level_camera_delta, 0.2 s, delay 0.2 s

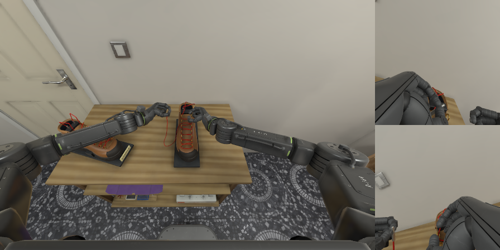R 3 459 439, -88 41 24, 25 -2 97, 6, tips 15 26 90, 15 53 92, 5 36 62, -8 34 56, -18 33 50. L -73 443 451, 94 33 11, 14 -5 -99, 0, tips 16 -32 90, 16 -44 92, 5 -36 57, -8 -34 51, -18 -34 46. Base. Head 0 50. Camera 718, 0 77 64, 100 0 0

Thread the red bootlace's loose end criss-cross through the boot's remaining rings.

R483485479471495526499t500500500i500500500m500500500r500500499l500500500 L509479489482508471501t501497498i500502499m500500500r500500500l500500500 B500500500 E500500
